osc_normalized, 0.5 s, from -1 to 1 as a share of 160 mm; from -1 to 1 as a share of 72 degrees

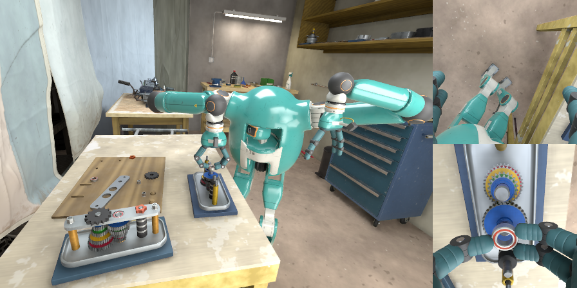R 457 -141 120, 1 1 -100, -48 88 0, 19, tips 0 -20 129, 12 18 131, -12 16 130. L 358 231 218, 0 0 -100, 69 -73 0, 126, tips 0 75 145, 12 -74 147, -12 -74 147. Base. Camera 1170 75 503, -90 -26 -36, -30 95 7

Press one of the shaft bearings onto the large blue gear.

[-0.003, 0.000, -0.051, 0.000, 0.000, 0.000, 0.92, 0.000, 0.000, 0.000, 0.000, 0.000, 0.000, 0.000, 0.000, 0.000, 0.000, 0.000, 0.000, 0.000, 0.000, 0.000, -1.00, 0.000, 0.000, 0.000, 0.000, 0.000, 0.000, 0.000, 0.000, 0.000, 0.000, 0.000, 0.000]
